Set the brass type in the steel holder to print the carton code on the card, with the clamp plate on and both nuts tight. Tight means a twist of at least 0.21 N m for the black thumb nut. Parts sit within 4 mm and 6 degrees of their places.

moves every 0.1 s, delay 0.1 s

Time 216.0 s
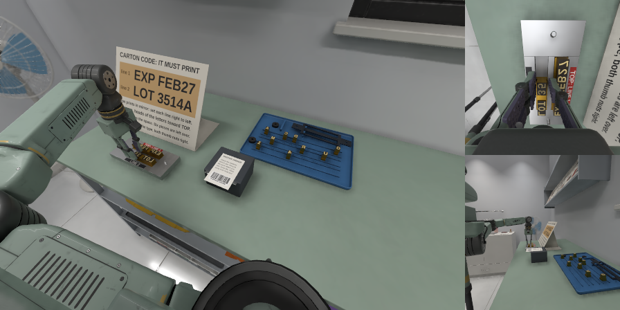C547 R416613362500600500545500589024e421560272 E521546

R508468501
R517471502
R532476504
R544481506e507485506
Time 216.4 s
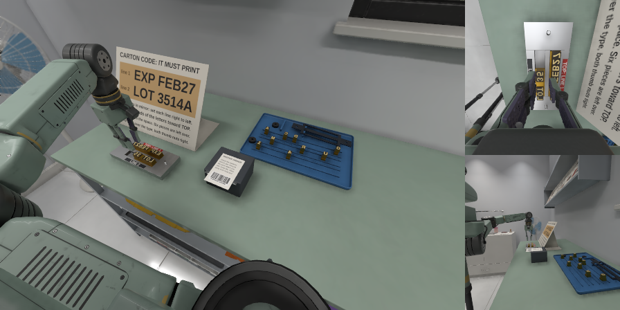C547 R419601362500600500545500589024e423554273 E521546

R556487508e508486510
R561493509e509489514
R564497509500500499500
R564499509
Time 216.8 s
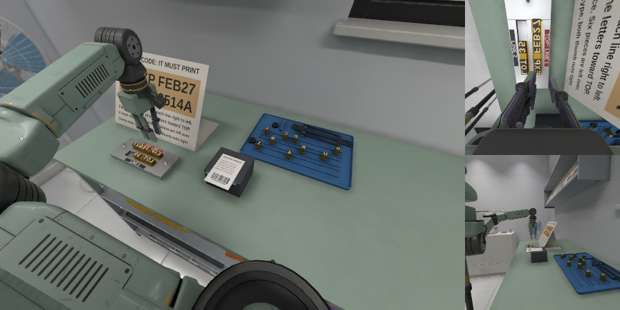C547 R440595365499600500545500590024e426549277 E521546

R564500509
R565501509
R563502509
R563505509
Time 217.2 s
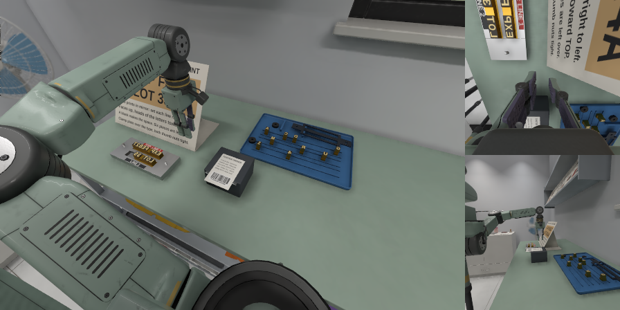C547 R467595369500600500545500590024e432547287 E521546

R563510509
R563514509
R563518509
R561520509501499500500
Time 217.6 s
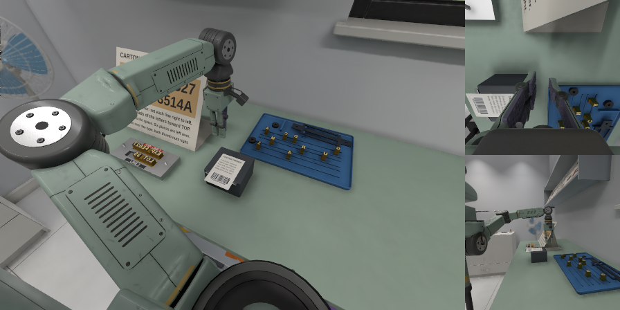C547 R494599372500600500544500590024e441546300 E521546

R555521508
R547520506
R533516505500500499500
R523512503e513503511
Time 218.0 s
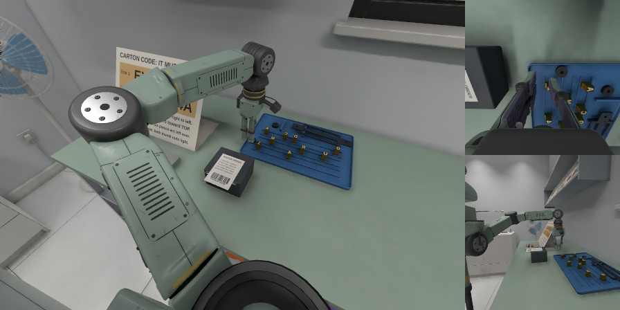C547 R517607375499600500544500590024e452548313 E521546

R511507502
R504502501
hold
hold
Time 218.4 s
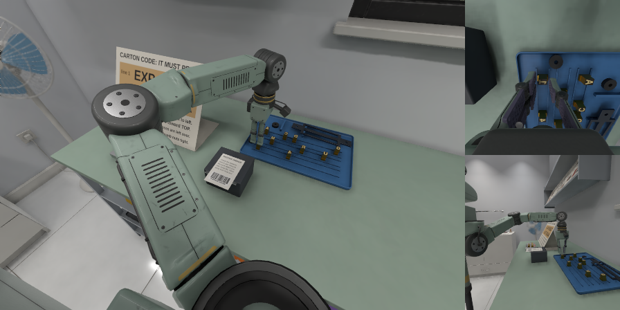C547 R523611376500600500544500590024e456549316 E521546

hold
R500505500
R500510500
R499512500
R499509500
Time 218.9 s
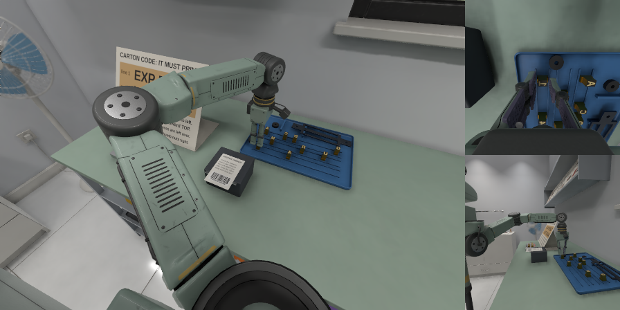C547 R523613376500600500544500590024e456550316 E521546

R500505500
R501503500500500500490
hold
hold
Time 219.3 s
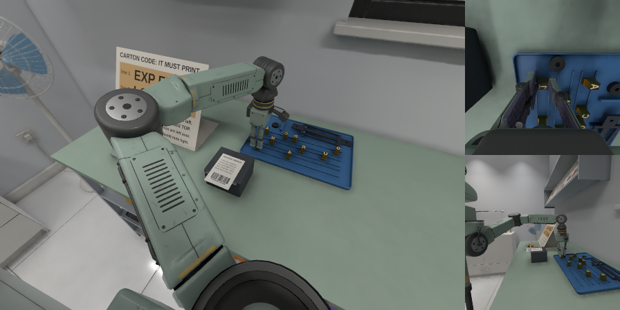C547 R523615376500600500544500590020e456551316 E521546

hold
hold
R500500500500500500494
R500497500
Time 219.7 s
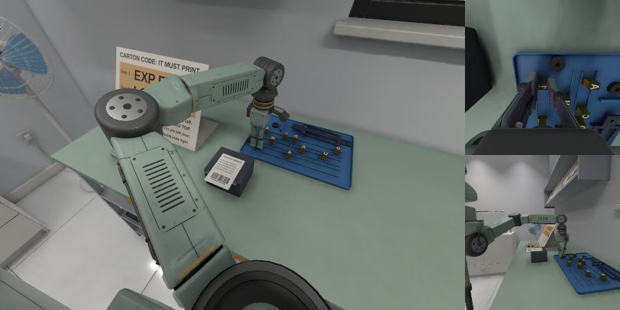C547 R523615376500600500544500590018e456552316 E521546

R500485500
R500473500
R499466500
R498468500e501494498
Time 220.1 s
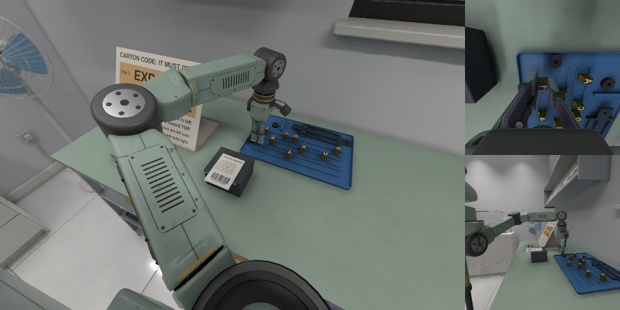C547 R523608376500600500544500590017e456549316 E521546

R492471499500500500500e496501498
R483475498e490501493
R467480496e482497484
R453484494
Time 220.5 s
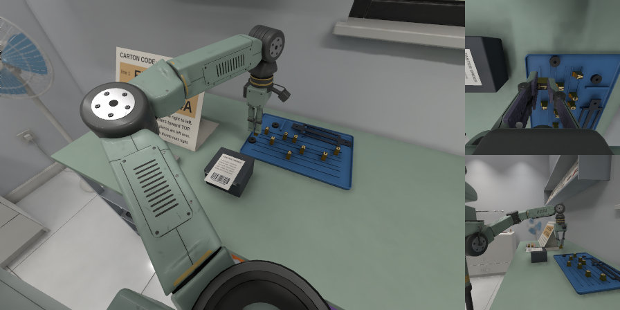C547 R518596376500600500544499590017e455548314 E521546

R442489493
R436494492
R435498492
R434500492
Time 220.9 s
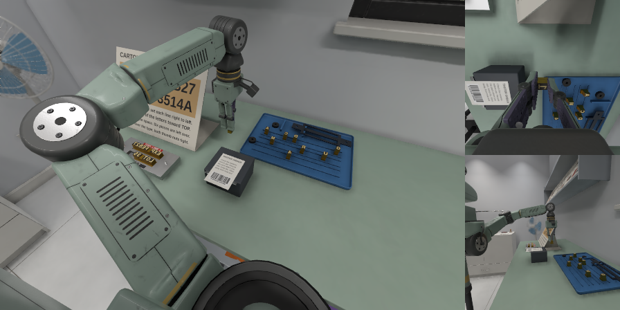C547 R494592373501600501544499590017e443547303 E521546

R435500492e477500468
R434500492500501501500e481497468
R433501492e483500471
R433504492
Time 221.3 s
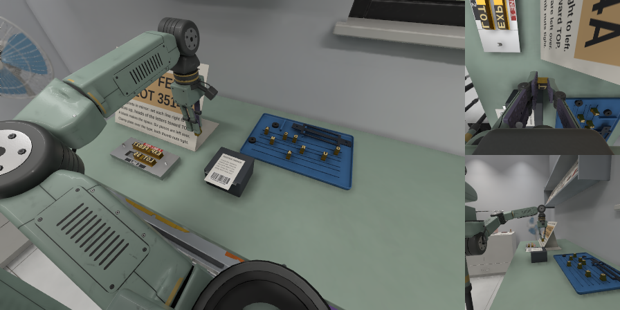C547 R467592370500600500545499589017e432548289 E521546

R434508492
R433513492
R435516493
R435517493
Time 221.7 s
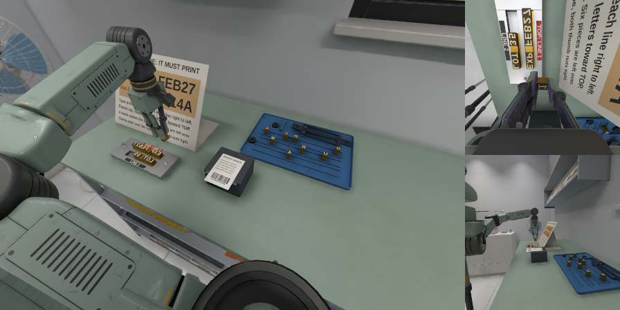C547 R439596366500600500545500589017e426552280 E521546

R443517493
R452516494
R466513496
R477510498
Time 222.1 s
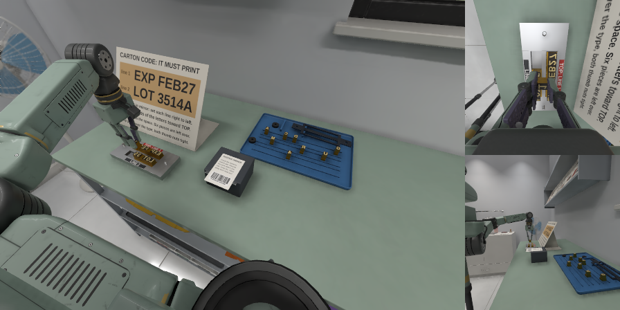C547 R416603364500600500545500589017e423557275 E521546

R489506499
R496503500
hold
hold
hold
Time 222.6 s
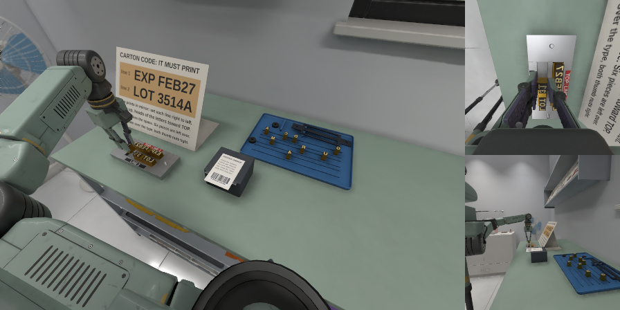C547 R412606363500600500545500589017e422559274 E521546

R500504500
R501508500
R501511499
R501510500
R500508499
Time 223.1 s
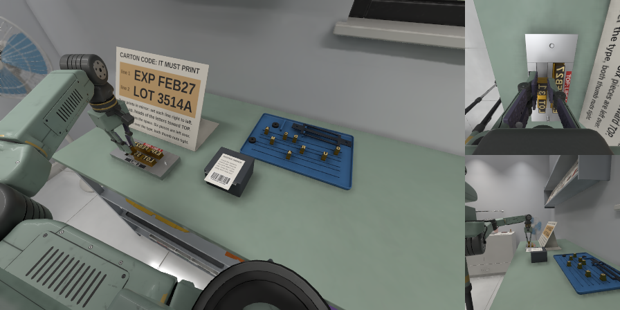C547 R412608363500600500545500589017e422560274 E521546

R500506499
R499504499
R499503499
R499503499
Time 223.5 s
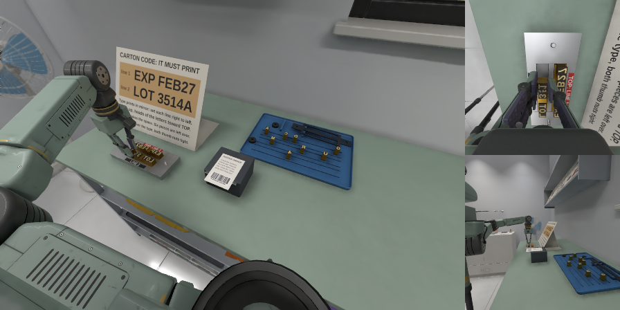C547 R412611363500600500545500589017e421562273 E521546

R500504500
R500505500
R500505500
R502503500
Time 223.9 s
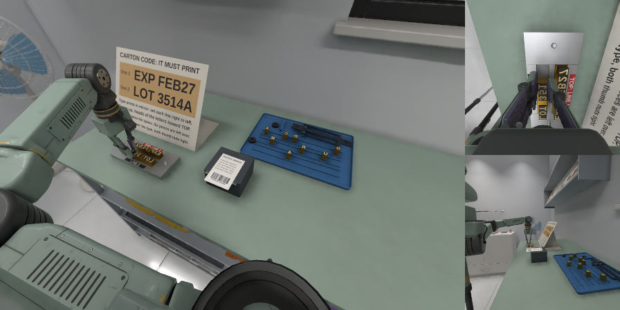C547 R412613363500600500545500589017e421563273 E521546

R503501501
hold
hold
R501500501500500500510
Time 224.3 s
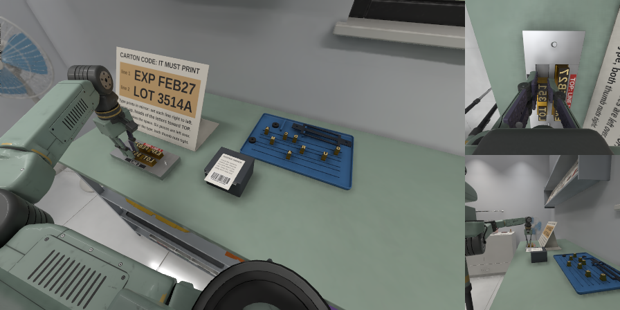C547 R413614363500600500545500589017e421563273 E521546

R501500501500500500506
hold
hold
R500499500
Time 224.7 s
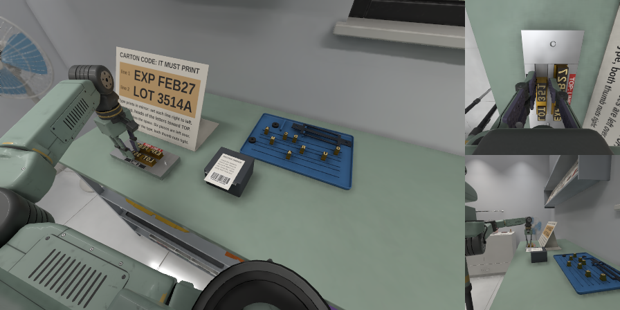C547 R413614363500600500545500589024e421563274 E521546

R500497500
R500488500
R500477500
R504469500
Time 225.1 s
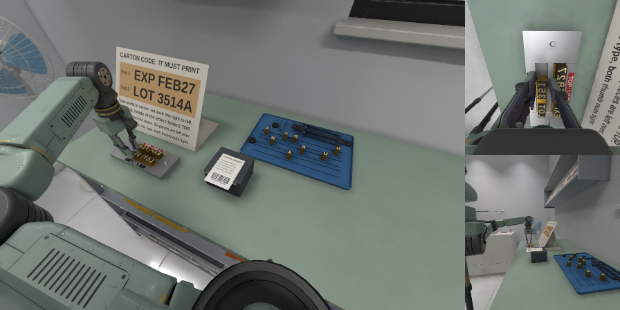C547 R413611363500600500545500589024e421562274 E521546

R512469500
R525473500
R539479500
R551485501
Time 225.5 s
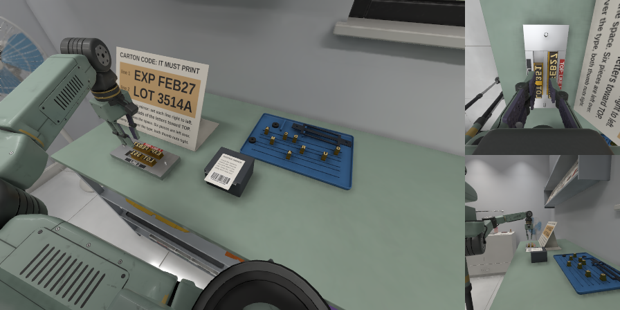C547 R420599363500600500545500589024e423556274 E521546

R560490501500500499500
R565495501
R564498500
R564500500
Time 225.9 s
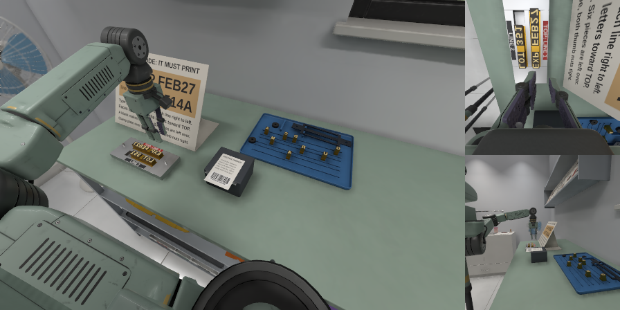C547 R445595363500600500545500589024e425552276 E521546

R565500501
R565500501e513490521
R566500501
R564500501
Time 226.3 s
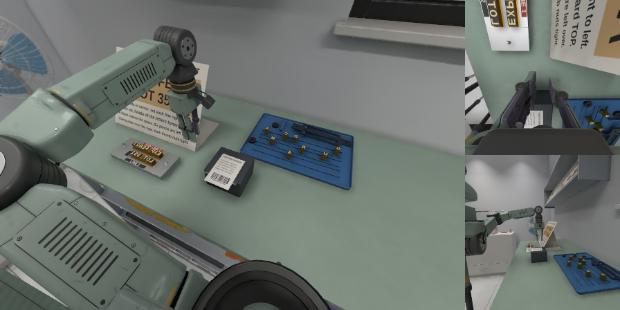C547 R472595363500600500545500590024e429549283 E521546

R564500501
R564501501
R565503500
R564507500
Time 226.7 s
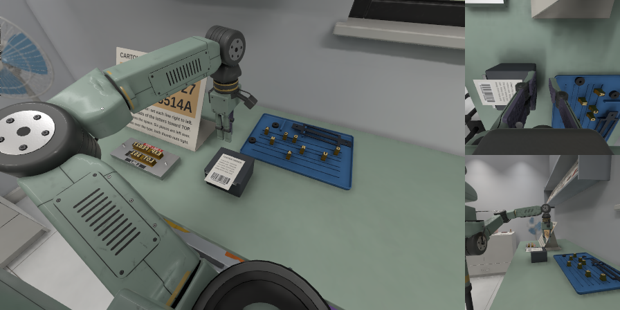C547 R499595364500600500545500590024e437545295 E521546

R565512501e529512538
R564517501e532516539
R563520501500499499500
R560520500
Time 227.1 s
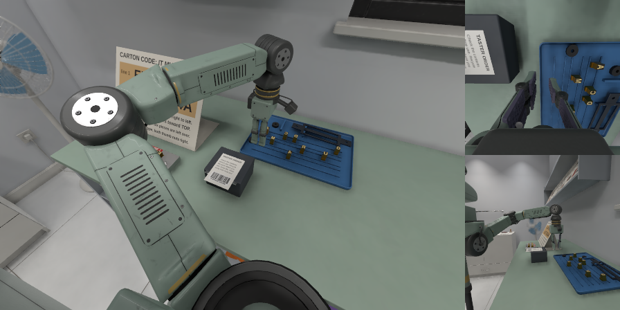C547 R526601364500600500544500590024e450547310 E521546

R553521500
R541519501
R528514501
R517509500
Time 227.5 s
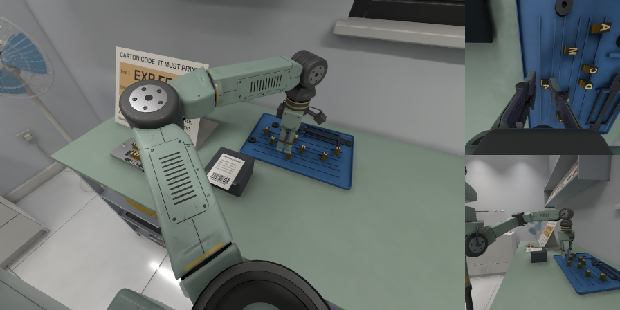C547 R546609364500600500544500590024e465550321 E521546

R507505500
hold
R500500500
hold
hold
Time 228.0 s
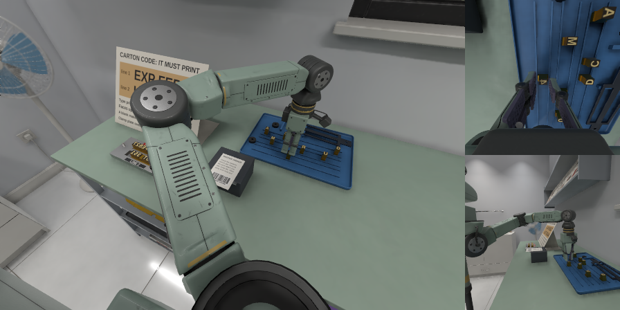C547 R549610364500600500544500590024e468551324 E521546

hold
R500505501
R500510501
R500512501
R500508500
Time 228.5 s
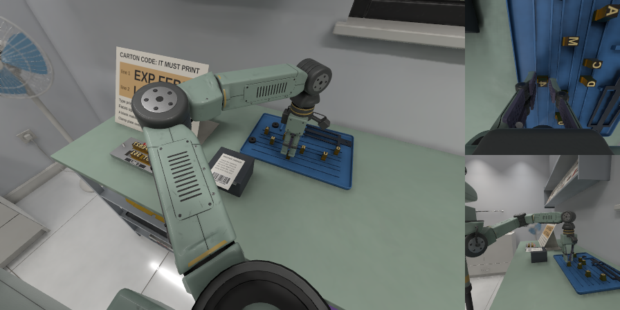C547 R549613364500600500544500590024e468552324 E521546

R500505500
R500503500500500500490
hold
hold
